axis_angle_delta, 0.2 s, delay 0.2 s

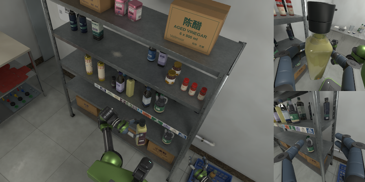R 504 -237 978, 85 53 -9, 53 -85 0, 83, tips 0 -51 146, 12 50 147, -12 50 147. L 288 148 1291, 53 -81 -26, -83 -55 0, 52, tips 0 30 144, 12 -40 146, -12 -39 146. Base. Camera -371 -145 2442, 59 32 -74, 55 -83 8

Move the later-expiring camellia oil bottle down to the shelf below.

right position: 0.0 0.0 0.0; rotation: 0.69 -0.50 -0.53 0.1; gripper: 8.4; thumb: 0.0 0.0 0.0; index: 0.0 0.0 0.0; middle: 0.0 0.0 0.0
left position: 4.9 6.5 -8.1; rotation: 0.03 0.01 1.00 9.3; gripper: 3.8; thumb: 0.0 -3.5 -1.5; index: 0.0 3.5 -0.9; middle: 0.0 3.5 -1.0
base: 0.0 0.0 0.0
